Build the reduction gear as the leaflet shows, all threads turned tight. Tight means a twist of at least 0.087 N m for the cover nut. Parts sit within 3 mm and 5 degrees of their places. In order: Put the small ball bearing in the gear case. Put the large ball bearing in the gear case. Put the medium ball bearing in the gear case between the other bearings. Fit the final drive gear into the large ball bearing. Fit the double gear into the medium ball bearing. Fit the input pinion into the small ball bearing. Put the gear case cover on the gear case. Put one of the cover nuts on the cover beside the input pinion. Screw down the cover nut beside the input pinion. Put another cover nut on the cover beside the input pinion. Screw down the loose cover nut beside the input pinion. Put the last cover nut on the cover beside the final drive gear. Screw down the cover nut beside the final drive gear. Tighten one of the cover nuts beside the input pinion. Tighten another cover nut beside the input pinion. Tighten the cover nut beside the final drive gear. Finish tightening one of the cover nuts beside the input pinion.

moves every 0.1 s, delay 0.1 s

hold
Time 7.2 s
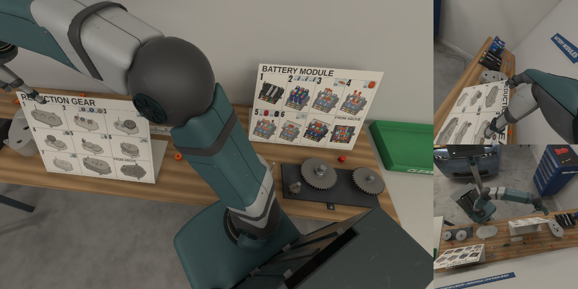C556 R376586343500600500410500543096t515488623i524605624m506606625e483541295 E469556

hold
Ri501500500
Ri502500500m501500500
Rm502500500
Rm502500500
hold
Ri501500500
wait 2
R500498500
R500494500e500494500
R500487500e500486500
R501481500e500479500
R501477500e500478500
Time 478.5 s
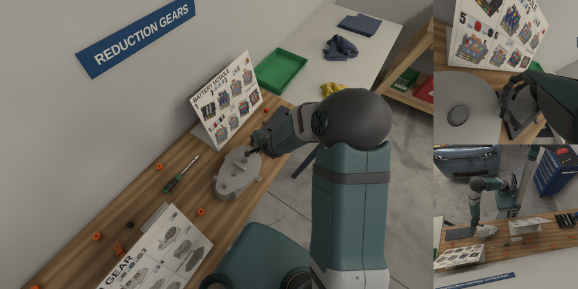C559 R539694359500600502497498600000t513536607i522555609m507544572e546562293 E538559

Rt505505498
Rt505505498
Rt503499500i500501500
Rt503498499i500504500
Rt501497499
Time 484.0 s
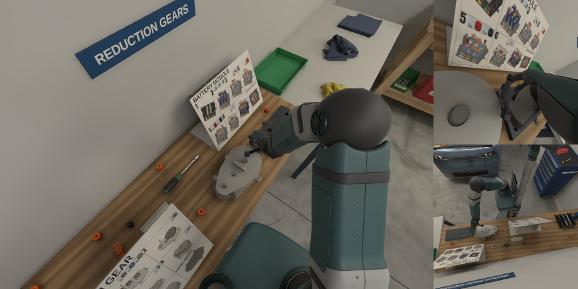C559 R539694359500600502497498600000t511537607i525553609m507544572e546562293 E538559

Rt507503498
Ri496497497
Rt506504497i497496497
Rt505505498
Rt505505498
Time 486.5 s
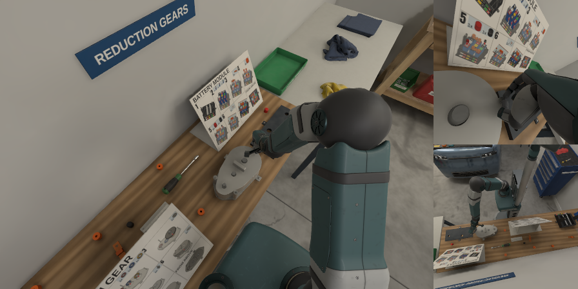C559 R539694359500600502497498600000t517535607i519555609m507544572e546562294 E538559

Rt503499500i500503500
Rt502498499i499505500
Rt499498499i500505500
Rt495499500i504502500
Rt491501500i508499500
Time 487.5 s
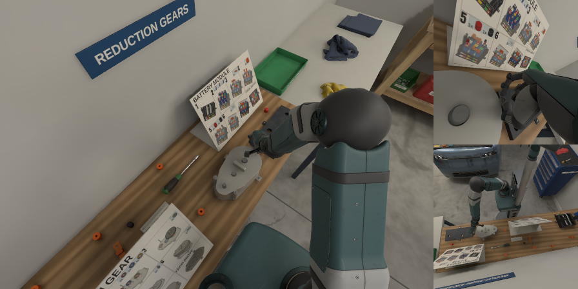C559 R539695359500600502496498600000t509536606i526554608m507544572e546562294 E538559

Rt505504499
Rt505503499i497496498
hold
Rt506503498i496497497
Rt507503498
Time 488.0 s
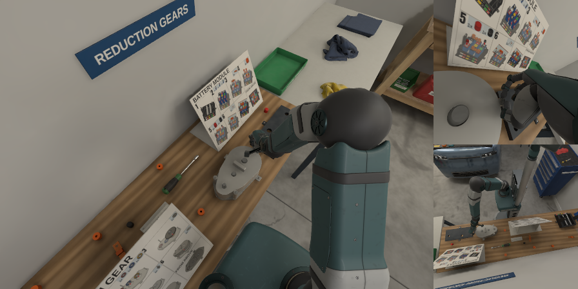C559 R539694359500600502497498600000t511536607i525553609m507544572e546562293 E538559

Ri496497497
Rt506504497i497496497
Rt505505498
hold
Rt503499499i499502500
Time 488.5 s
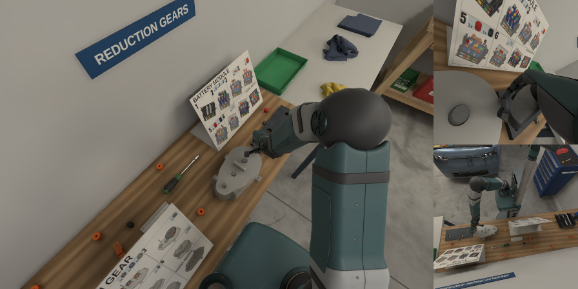C559 R539694359500600502496498600000t517535607i519555608m507544572e546562294 E538559

Rt503498499i499505500
hold
Rt497498500i502503500
Rt492500500i506500500
Rt489501500i509497500
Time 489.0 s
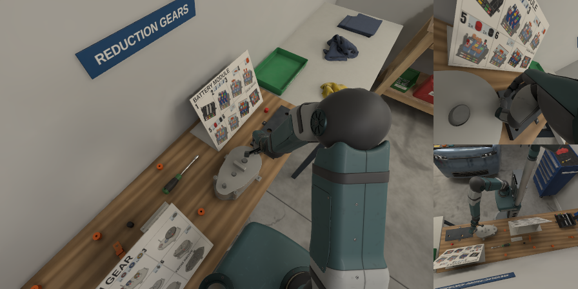C559 R539695359500600502496498600004t518533606i519559608m507544572e546562294 E538559

Rt491502500i507496500
Rt497503500i503495499
Rt502505499i498494498
Rt505507499i496493498
Rt505505499
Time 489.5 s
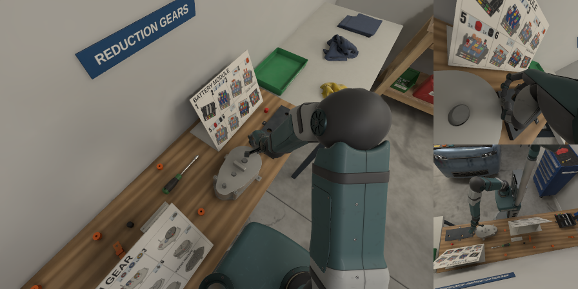C559 R539695359500600502496498600000t510537606i526553607m507544572e546562294 E538559

hold
Rt505503499i497496498
Rt505503498i496497497
Rt506503498
Rt506504497i496497497
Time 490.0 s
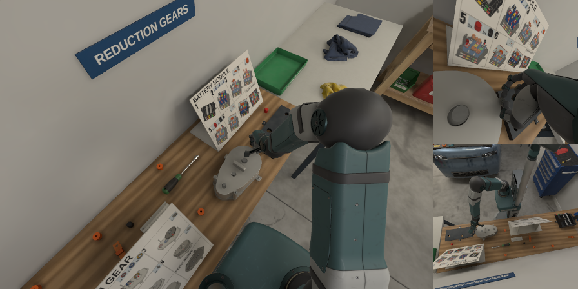C559 R539694359500600502497498600000t512536607i524554609m507544572e546562293 E538559

Rt506504497i497496497
Ri497496498
Rt505505498
Rt503500500i499501500
Rt503499499i500504500
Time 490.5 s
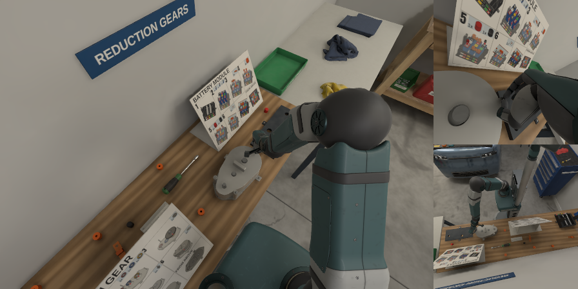C559 R539694359500600502496498600000t518534607i519555608m507544572e546562294 E538559

Rt502498499i500505500
Rt499498499i501504500
Rt494499500i505501500
Rt490501500i508498500
Rt489502500i507497500
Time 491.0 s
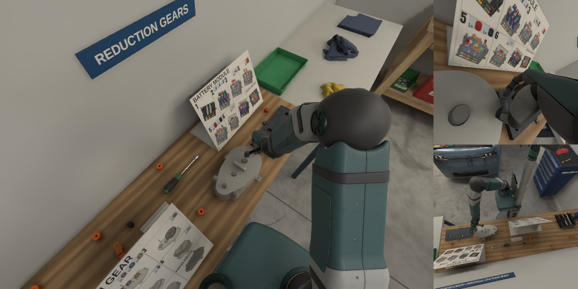C559 R539695359500600502496498600004t516533606i522559608m507544572e546562294 E538559

Rt494503500i504496500
Rt499504500i499495499
Rt504506499i497493498
Rt505506499i496493498
Ri497496498
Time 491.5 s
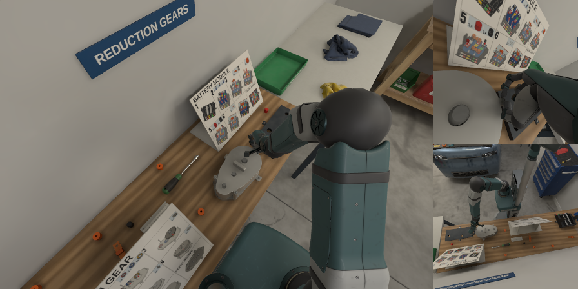C559 R539694359500600502496498600000t510537606i526553608m507544572e546562294 E538559

Rt505503499
hold
Rt506503498i496496497
Rt506503498
Rt507504497i496496497
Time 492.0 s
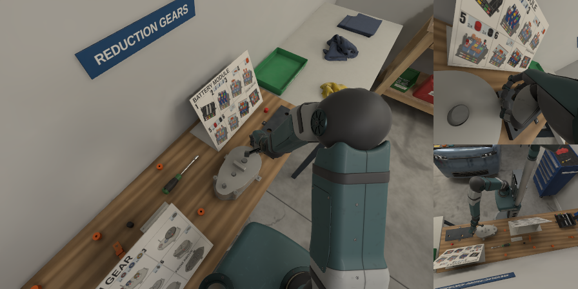C559 R539694359500600502497498600000t513536607i523554609m507544572e546562293 E538559

hold
Rt505505497
Ri500496498
Rt503499499i499502499
Rt503498499i499505500
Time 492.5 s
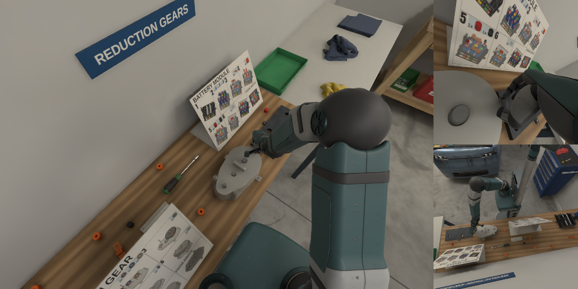C559 R539694359500600502496498600000t518534607i519555609m507544572e546562294 E538559

Rt501498500
Rt496499500i503503500
Rt491500500i507500500
Rt489502500i509497500
Ri506496500
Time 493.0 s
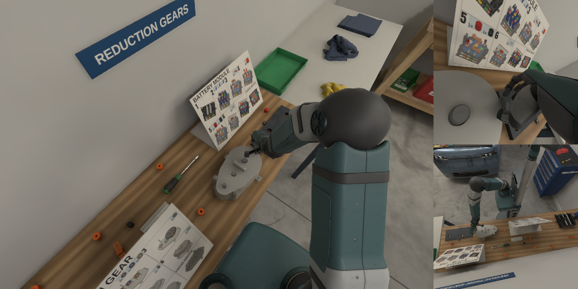C559 R539695359500600502496498600004t514533606i523559608m507544572e546562294 E538559

Rt497504500i501495499
Rt503506499i498494498
Rt505507499i496493498
Rt505504499
hold
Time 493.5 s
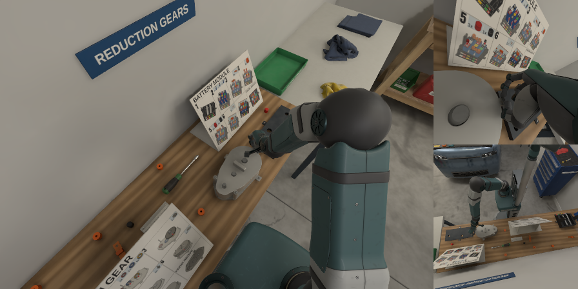C559 R539694359500600502497498600000t510537606i526553608m507544572e546562294 E538559

Rt505503498i496496497
Rt506503498i496497497
Rt507503498i496497497
Rt507504498i496496497
R500501500t506504497
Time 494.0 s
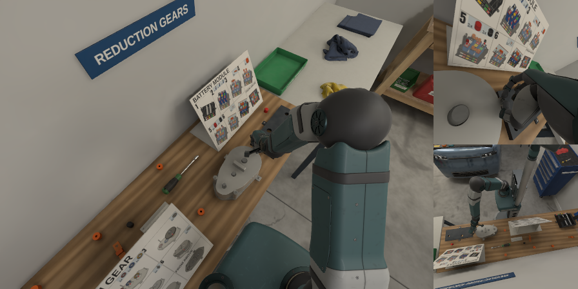C559 R539694359500600502497498600000t514535607i522554609m507544572e545562293 E538559

Rt505504498i498496498
Rt505505497
Rt503500499i500501500
Rt503499499i500504500
Rt501498499i499505500
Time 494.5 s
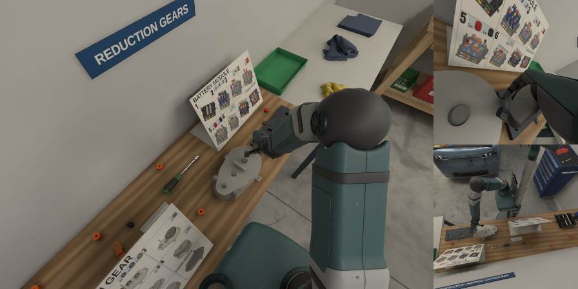C559 R539694359500600502496498600000t519534606i519555608m507544572e546562294 E538559

Rt498498500i501504500
Rt493499500i505501500
Rt490501500i509498500
Rt490502500i507497500
Rt495503500i503496500
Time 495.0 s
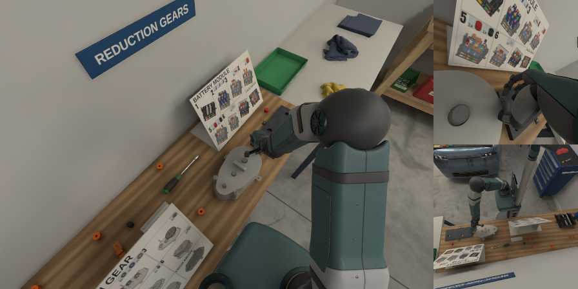C559 R539695359500600502496498600004t512533606i525558608m507544572e546562294 E538559

Rt501505500i499494499
Rt505507499i497493498
Rt505505499i496494498
Rt504504499
Rt505503499
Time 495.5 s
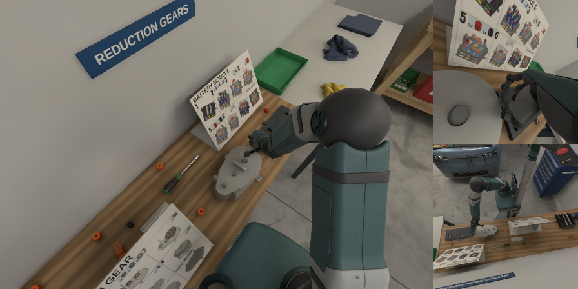C559 R539695359500600502497498600000t510537607i525553609m507544572e546562294 E538559

Rt505503498i497496497
Rt506503498i497496497
Rt506504497i496496497
Rt506504497i497496497
Rt506505497
